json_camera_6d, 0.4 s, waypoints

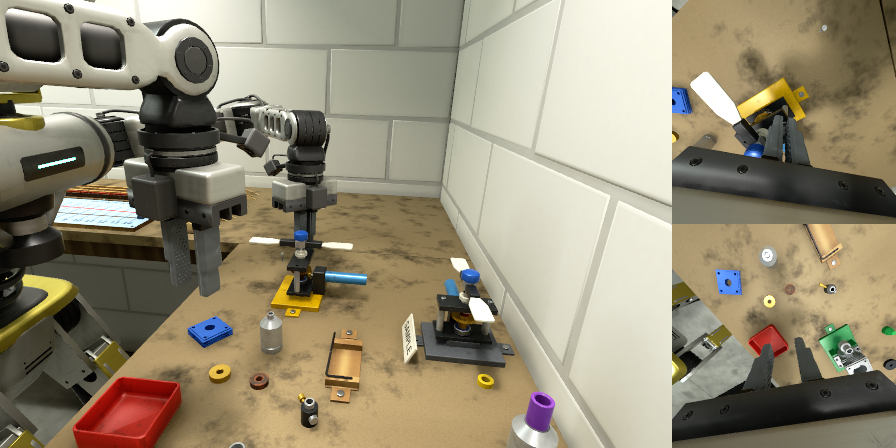R -147 56 397, -3 94 33, 89 18 -43, 29. L -58 37 711, -4 95 30, 78 -16 61, 5. Base. Camera 1210, 3 -94 -33
{"right": {"position": [-0.147, 0.056, 0.397], "rotation": [0.463, -0.284, 0.840, 0.886, 0.178, -0.428], "gripper": 0.029}, "left": {"position": [-0.058, 0.037, 0.711], "rotation": [-0.629, -0.253, 0.735, 0.777, -0.161, 0.609], "gripper": 0.005}, "base": [0.000, 0.000, 0.000]}

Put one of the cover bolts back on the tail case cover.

{"right": {"position": [-0.147, 0.056, 0.398], "rotation": [0.458, -0.281, 0.843, 0.888, 0.178, -0.423], "gripper": 0.029}, "left": {"position": [-0.059, 0.037, 0.711], "rotation": [0.251, -0.277, 0.928, 0.967, 0.107, -0.230], "gripper": 0.000}, "base": [0.000, 0.000, 0.000]}
